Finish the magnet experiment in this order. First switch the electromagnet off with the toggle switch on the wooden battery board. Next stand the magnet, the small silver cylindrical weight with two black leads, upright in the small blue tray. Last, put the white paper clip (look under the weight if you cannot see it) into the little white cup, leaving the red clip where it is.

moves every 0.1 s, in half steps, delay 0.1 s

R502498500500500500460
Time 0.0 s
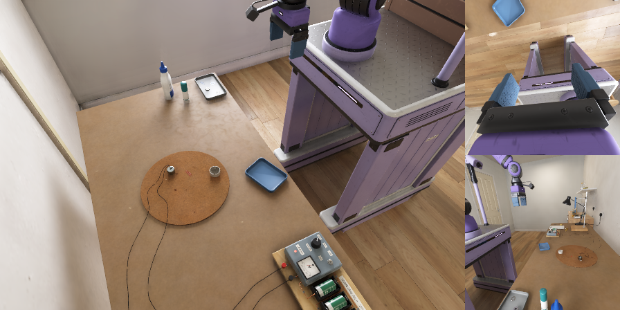C550 R534611439500600501458500591094e589489491

R505504490500500500460
R506512474500500500460
R510522451500500500460
R514532429500500500460
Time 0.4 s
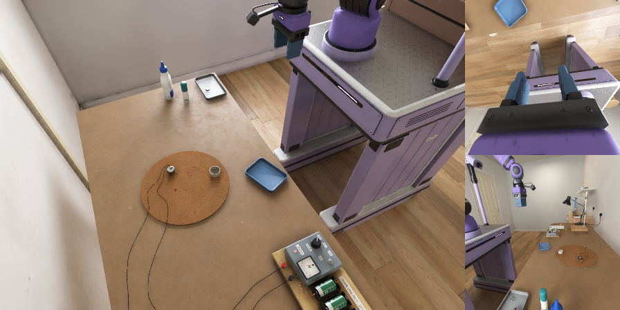C550 R535613434500600501458500591043e588489489

R515536417500500500467
R515540411
R516542407498500502500
R516542407
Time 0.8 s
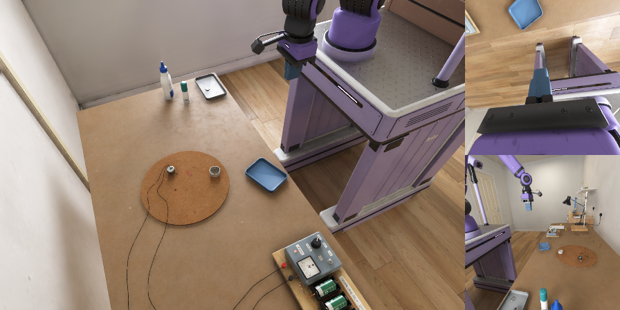C550 R537622415500600501458499591000e580494475

R515540409
R516542407
R515542409
R516542407
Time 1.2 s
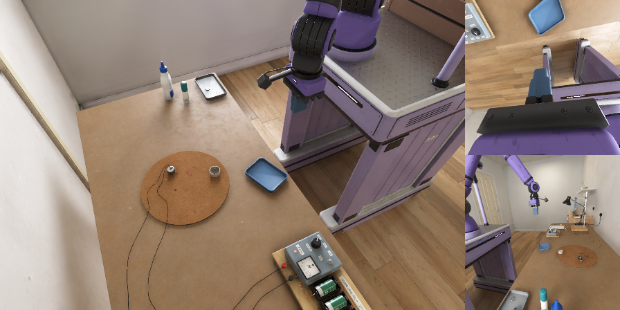C550 R540632395500600501458499591000e574502458

R515540409
R515542409
R514542409
R514542409
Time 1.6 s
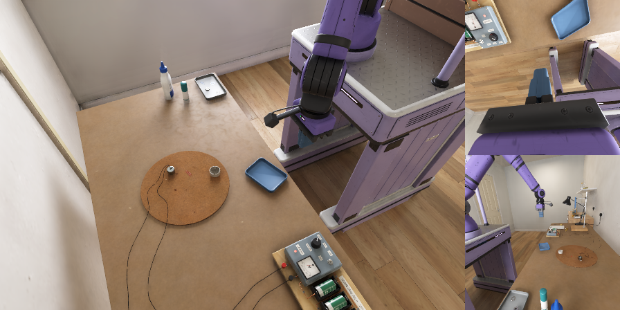C550 R543642374500600501458499591000e572513442

R515542411
R515542409
R514544409
R513544411
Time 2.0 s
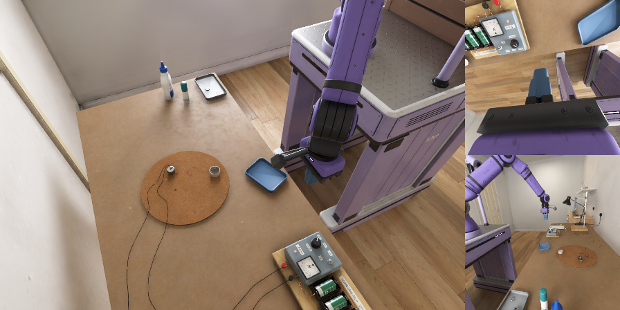C550 R545652353500600501458499591000e572527426

R515546411
R515546411
R513548413
R513546417
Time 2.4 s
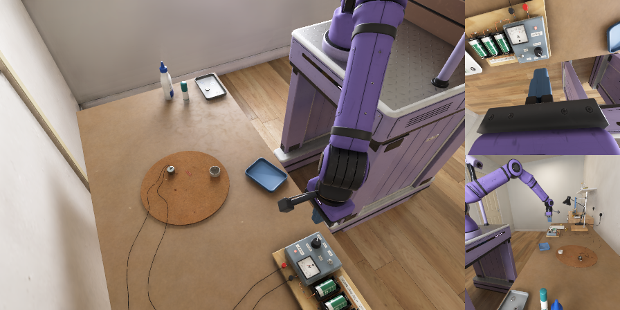C550 R548663333500600501458499591000e573544413

R511538435
R508526454
R502512476
R501502492
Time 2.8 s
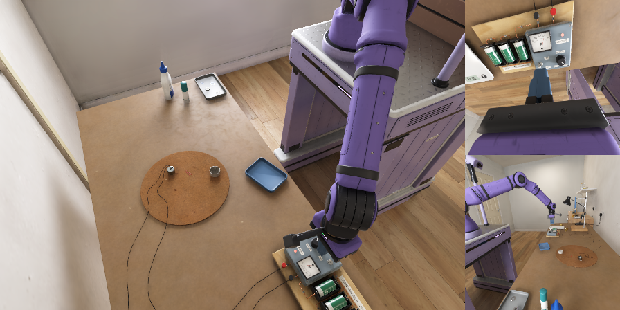C550 R550671320500600501458499591000e574561404

hold
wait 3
R502496502
R502494504
hold
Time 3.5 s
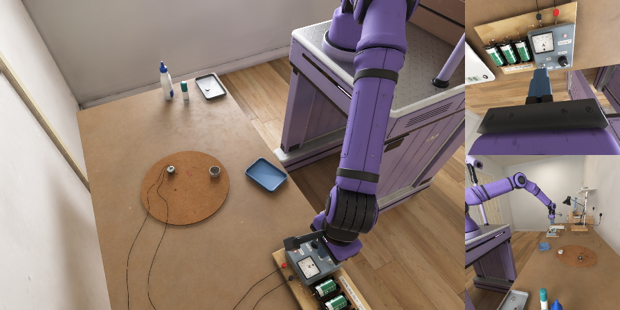C550 R550671319500600500458500591000e574563403

hold
hold
R500516500
R498536498
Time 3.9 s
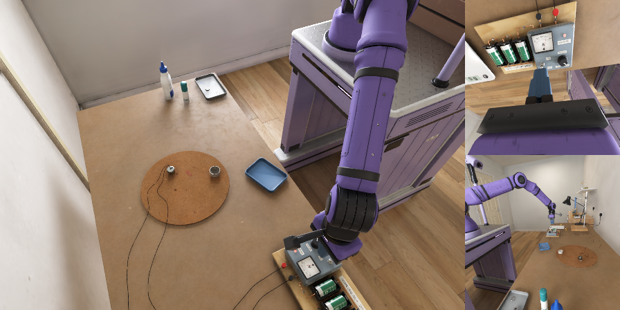C550 R550671320500600500458500591000e574562403

R498550496
R498554494498502500500
R500552496
R504544498
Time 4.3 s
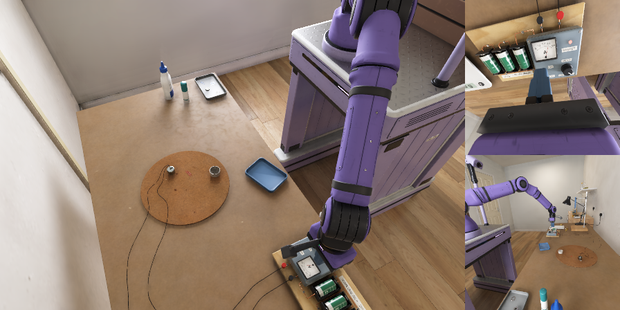C550 R549682318500600500458500591000e573571401

R512526503
R517510507
R519500512
R519498512
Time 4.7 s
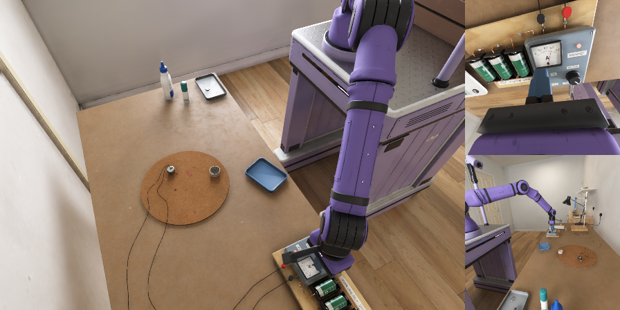C550 R551688318500600500459500591000e574575399

R513498507
hold
hold
R500496502
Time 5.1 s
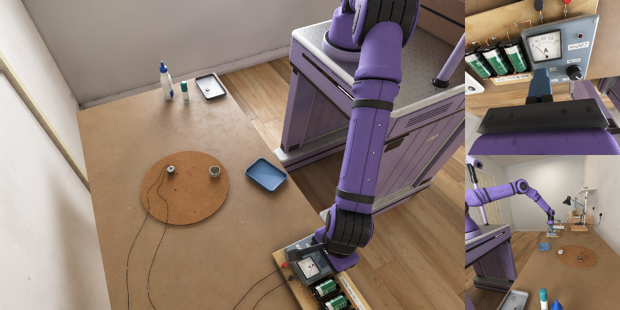C550 R554689320500600500459500591000e576573399

hold
R500494502
R498478504
R491458509500500500540
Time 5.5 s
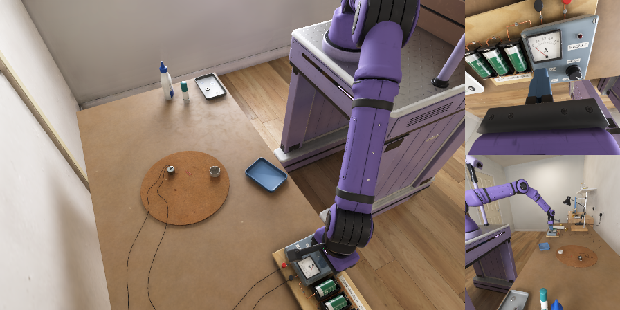C550 R554688320500600500459500591000e575573399

R478438518500500500540
R463430529500500500540
R444444544500500500529
R427468556
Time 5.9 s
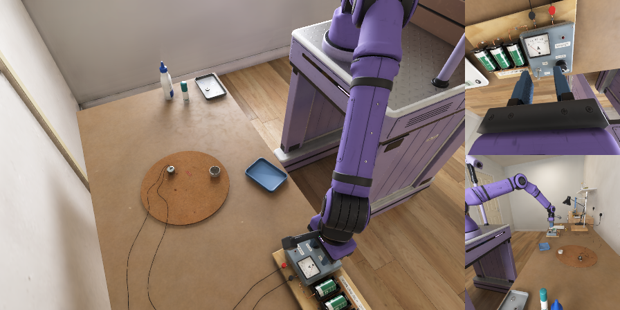C550 R549677323500600499459501591045e573562404

R419486562
R417496561
R417500561
R417500561
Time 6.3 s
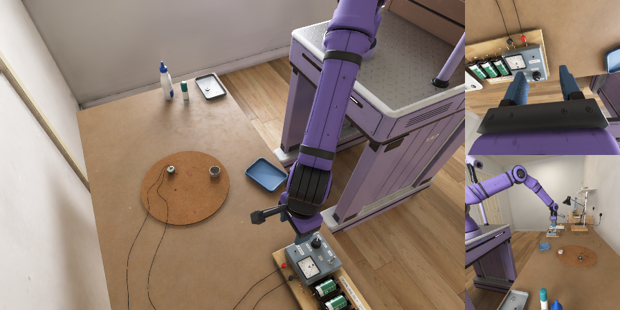C550 R532673336500600499459501591056e563555411

R417500561
R417500563
R417500563
R417500561
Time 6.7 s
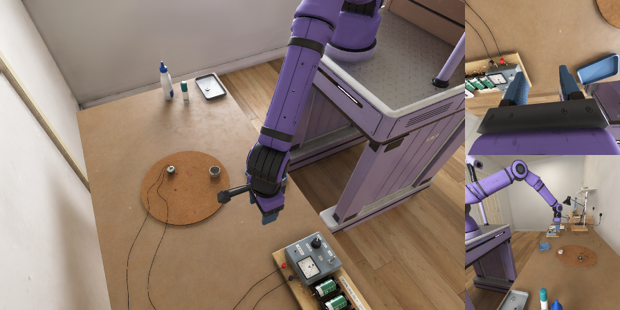C550 R513673350500600499459501591056e551552418

R415500561
R415500563
R417500563502498500500
R419500562
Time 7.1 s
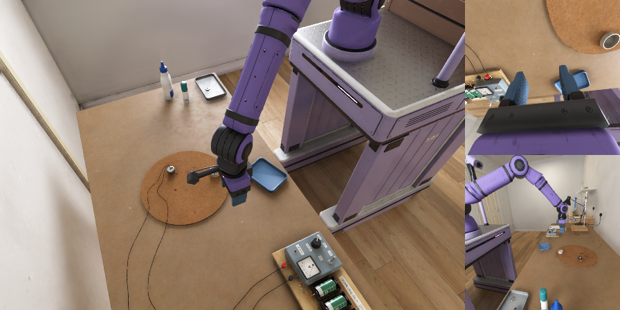C550 R494674364500600499459501591056e540552426

R419500562500500500500
R417502561
R417504559
R419508560
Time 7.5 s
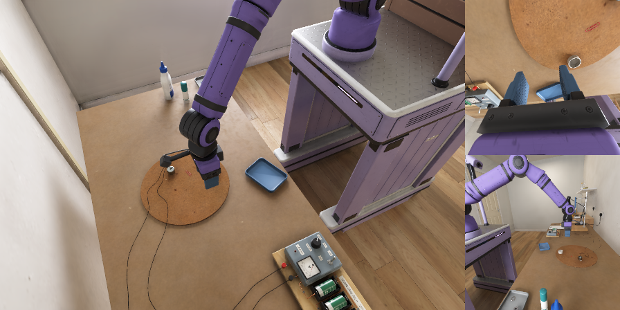C550 R476675378500600500458500591056e529554435

R417512561
R419516560
R425520556
R429522552
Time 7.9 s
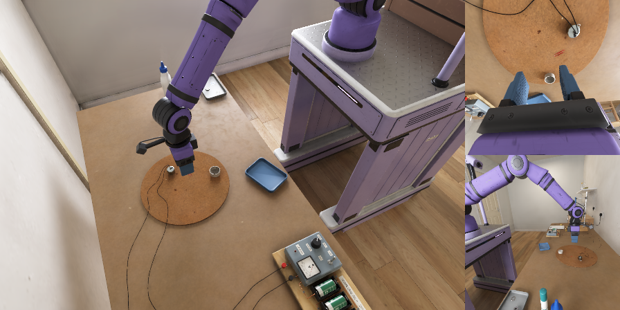C550 R458678391501600500458500591056e519560443

R447518540
R466512527
R483506515
hold
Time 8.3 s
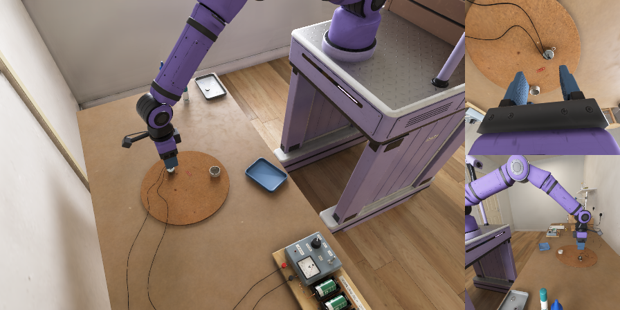C550 R446682401501600500458500591056e513566448

hold
hold
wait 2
R504498498
R504498496
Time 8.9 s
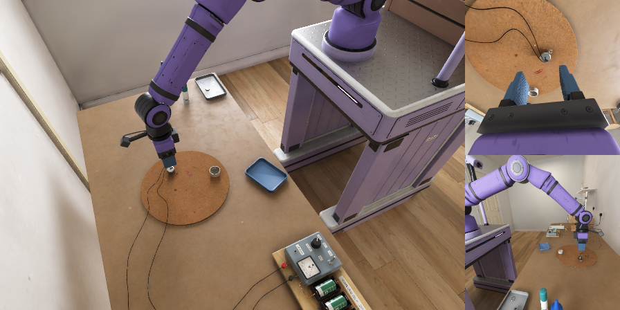C550 R445682401500600500458500591056e512567449

hold
hold
R500516504
R497536508
